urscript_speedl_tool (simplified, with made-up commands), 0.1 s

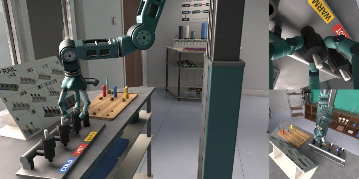R -233 341 822, 2 96 -29, 8 -29 -95, 38, tips 0 -28 152, 23 13 152, -24 14 152. Base. Camera 439, -1 29 96, 100 3 0

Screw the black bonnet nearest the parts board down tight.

speedl(in_tool([0.002, 0.003, 0.010, 0.02, -0.63, 1.99]), a=5)
rq_move(216)
set_thumb([0.000, 0.000, 0.000])
set_index([-0.011, -0.010, 0.000])
set_middle([0.010, -0.010, 0.001])
set_base([0.000, 0.000, 0.00])
